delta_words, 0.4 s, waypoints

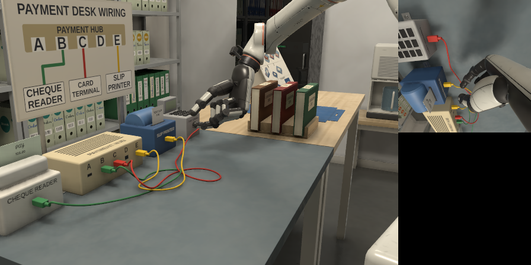R -8 243 1070, -90 29 -34, 31 95 1, 0, tips 21 62 175, 29 99 178, 10 64 89, -14 61 79, -31 60 72. Base. Camera 1223, 0 27 96, 100 0 0

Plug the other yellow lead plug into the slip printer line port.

R right 33 up 20 near 28 tipaway 16 ccw 2 tipright 5 open 1t500500500i500500500m500500500r500500500l500500500 B500500500
